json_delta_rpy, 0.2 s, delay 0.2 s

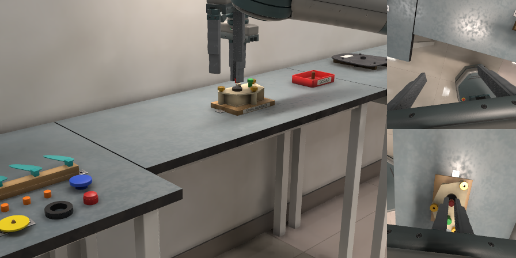R 677 -109 98, 0 0 -100, 92 -39 0, 14. L 559 259 229, 0 0 -100, 0 -100 0, 128. Camera 91 1384 491, 42 -85 -33, -90 -44 -1

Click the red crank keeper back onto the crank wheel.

{"right": {"position": {"x": -0.2, "y": 0.0, "z": -3.7}, "grip": 0.01}}
